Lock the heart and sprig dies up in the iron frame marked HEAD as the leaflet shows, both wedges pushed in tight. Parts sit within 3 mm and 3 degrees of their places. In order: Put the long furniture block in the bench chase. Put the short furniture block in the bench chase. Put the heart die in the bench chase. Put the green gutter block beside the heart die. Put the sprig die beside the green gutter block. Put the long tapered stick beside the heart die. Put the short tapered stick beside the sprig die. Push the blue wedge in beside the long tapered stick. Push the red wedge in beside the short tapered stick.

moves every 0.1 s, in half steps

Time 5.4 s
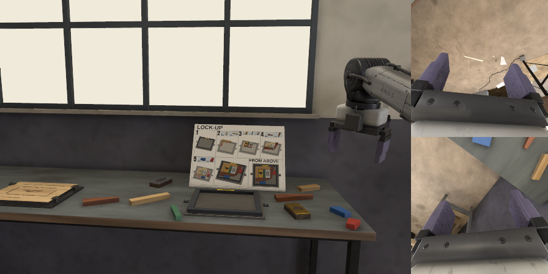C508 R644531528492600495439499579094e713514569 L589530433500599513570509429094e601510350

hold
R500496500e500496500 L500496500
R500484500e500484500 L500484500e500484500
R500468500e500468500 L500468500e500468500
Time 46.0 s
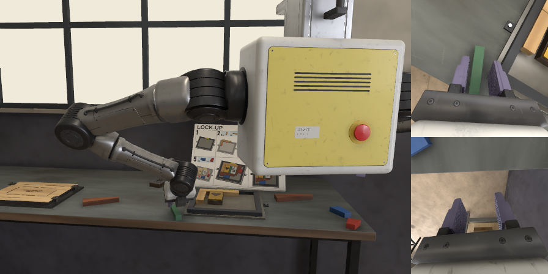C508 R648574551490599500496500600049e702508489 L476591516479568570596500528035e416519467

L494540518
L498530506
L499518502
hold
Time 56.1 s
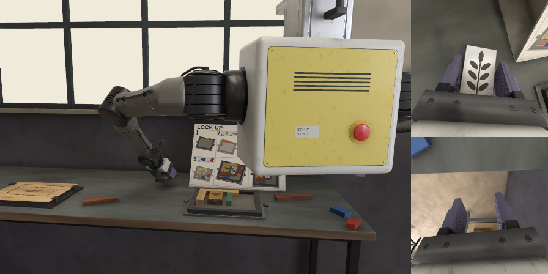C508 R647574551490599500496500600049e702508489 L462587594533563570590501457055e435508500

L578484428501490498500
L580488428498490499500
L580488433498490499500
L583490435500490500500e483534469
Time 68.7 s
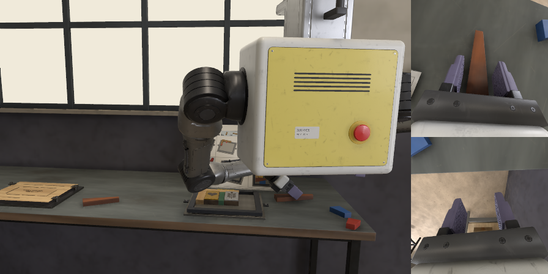C508 R647574551490599500496500600049e702508489 L594596556576564503504500400050e495561503

hold
hold
L500498500500500500460
L500500500500500500460
L500500500500500500460
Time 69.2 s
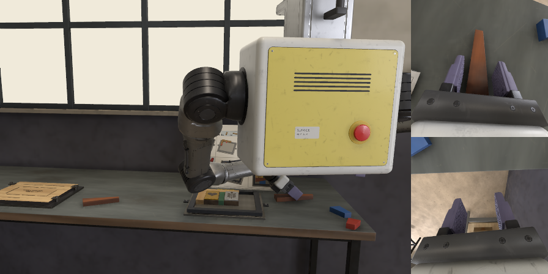C508 R648574551490599500496500600049e702508489 L594596556576564503504500400045e495562503

hold
L500500500500500500460
hold
hold
hold
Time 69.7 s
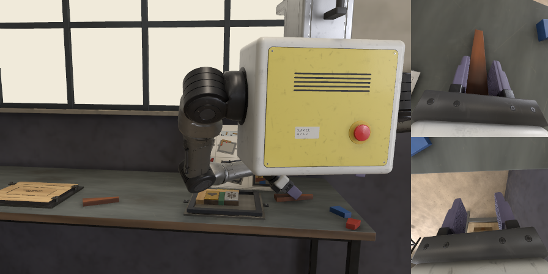C508 R648574551490599500496500600049e702508489 L594596556576564503504500400033e495562503

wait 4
L500486500
L496472499
L475460491502502501500
L446458479
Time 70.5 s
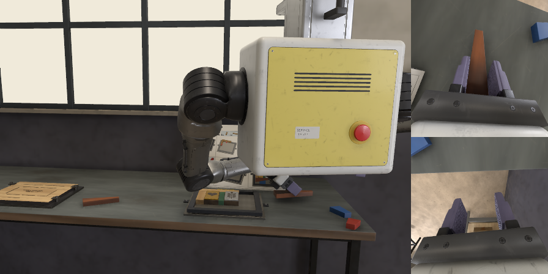C508 R648574551490599500496500600049e702508489 L592591556576565503504501400033e492560504

L420464469500504500500
L405476463498504499500e404496474
L399484460498506499500
L399488460
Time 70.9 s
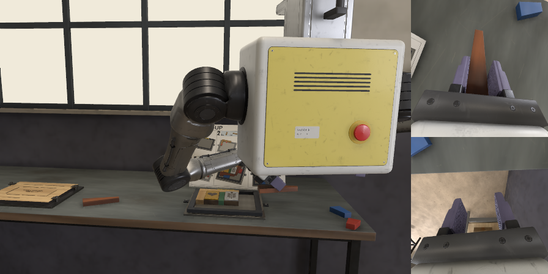C508 R648574551490599500496500600049e702508489 L573585548576565502501501400033e472560499

L400492459500506500500
L399496458500506500500
L398498459498506499500
L396500461498506499500
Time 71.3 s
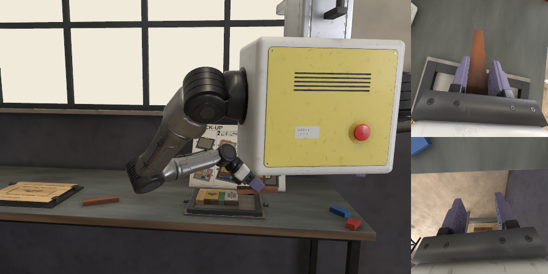C508 R648574551490599500496500600049e702508489 L551584540576565499498501400033e453558488

L398502459500506500500e417472444
L398502459500504500500
L399504460500504500500
L404508461500506500500
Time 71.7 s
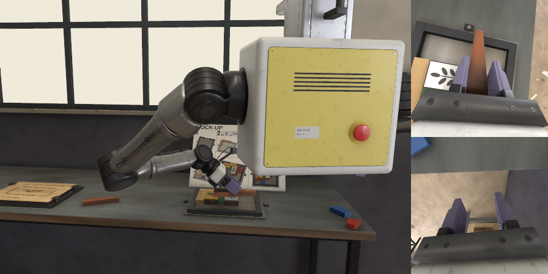C508 R647574551490599500496500600049e702508489 L529584531576565497495501400033e436552475

L417512467500506500500
L432514473
L463510486498502499500
L488504496
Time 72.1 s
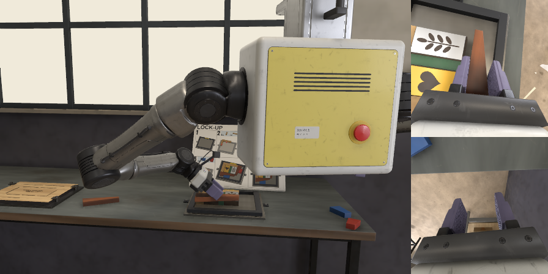C508 R647574551490599500496500600049e702508489 L516587525576564495492501400033e428547465

hold
hold
L502510501500502503500
L502520501
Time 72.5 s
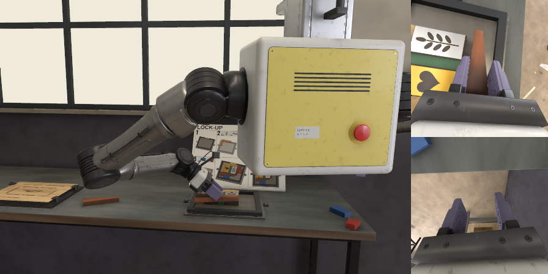C508 R647574551490599500496500600049e702508489 L515588525576565494491501400033e428548466

L502526501499500502500
L501530498
L500526500
L500516500
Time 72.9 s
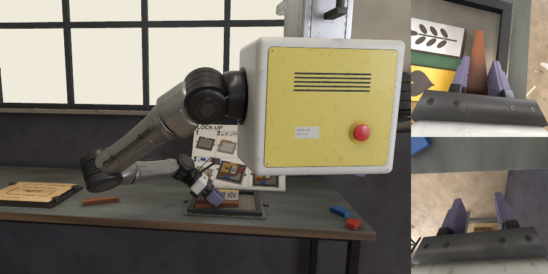C508 R648574551490599500496500600049e702508489 L516593525576565493491500400033e430550466

L496508502
L492506501500500500510
L492502501500500500505
hold
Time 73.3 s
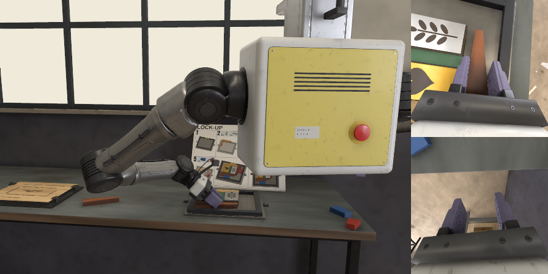C508 R648574551490599500496500600049e702508489 L515594526576565493491500400033e430550465

hold
hold
hold
L498500499503500500500
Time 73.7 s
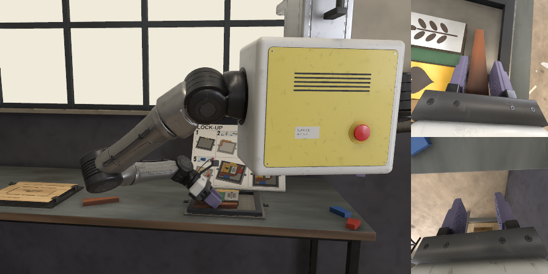C508 R648574551490599500496500600049e702508489 L514595526576565493491500400038e430550465

L497494498516500499500
L492490497528500499500
L491488495535500497500
L492488494536500495500
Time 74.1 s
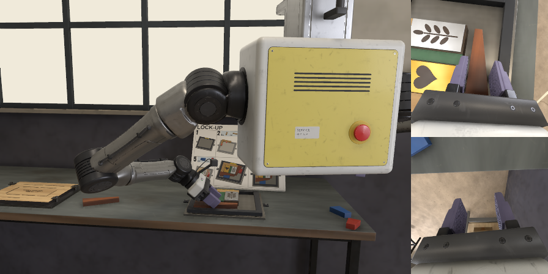C508 R648574551490599500496500600049e702508489 L513593525576564504491517402038e427549460

L495492494535500497500
L499496494532500497500
L500498500521500499500
L501498506508500499500
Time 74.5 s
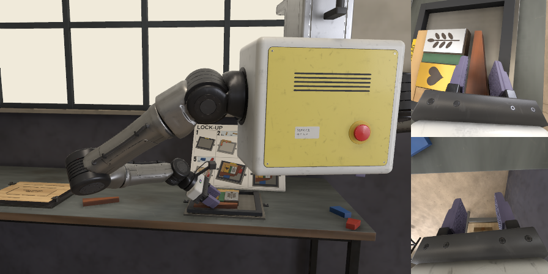C508 R648574551490599500496500600049e702508489 L512592524578560518491539408038e425548454

L501498516
L501500521
L501500521
L501500516
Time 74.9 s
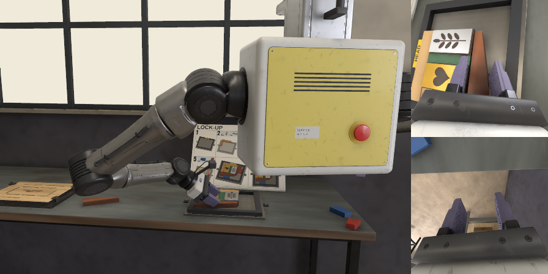C508 R648574551490599500496500600049e702508489 L513592528578560519492539408038e426549456

L501500508
hold
hold
R494500495500484503531 L500484497
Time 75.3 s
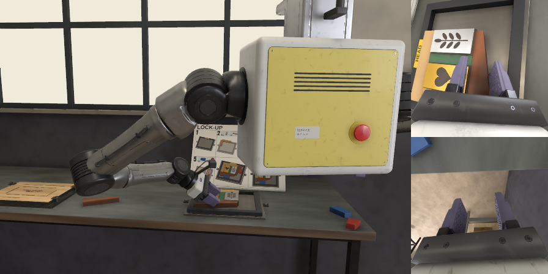C508 R647574551490599500496500600049e702508489 L513592528578560518491539408039e427549457

R487500487500470507500 L493468492
R484500485498464509500 L472452496498494506500
R485500486498464509500 L449446504496488512508
R487502487498462509500 L422452513494484518500
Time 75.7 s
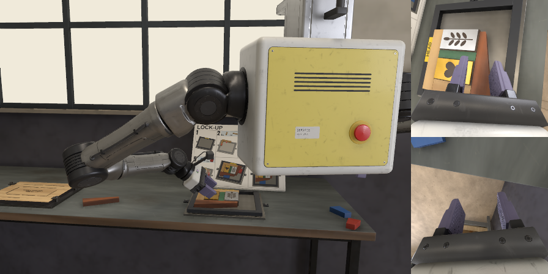C508 R645574548485599496472500596061e702508489 L507583528574564521494538408038e422542455

R487502487497462508500 L402466516490480523500
R488502486497462508500 L393478518489478527500
R487500485497462508500 L388484518489478527500
R487500485495464506500 L388492518488478526500e477444485
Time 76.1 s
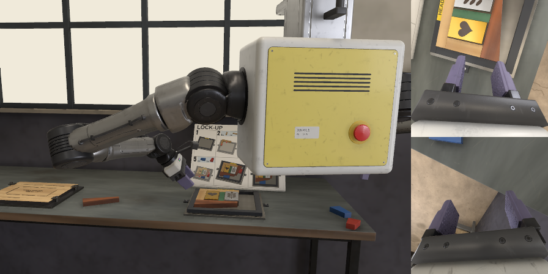C508 R642574545481598489446499584080e701509489 L485577531558577526502530405046e415529451

R487502485495464506500 L385496518488478526500
R485502483495462506500 L385498518486480525500
R486502482494462505500 L388502515485480526500
R486502482494464505500 L389504516485480526500
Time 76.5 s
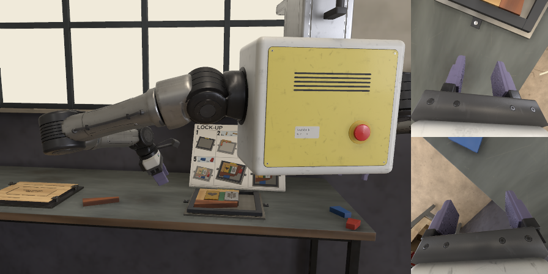C508 R639574541481596480425499566080e700510491 L461576535538589525512522403046e412521449

R486502482494464505500 L388506515485480526500
R486502482492462504500 L388510515483482525500
R486502482492462504500e487502520 L388514515483482525500
R488502483492462504500e486502522 L388516515483484525500
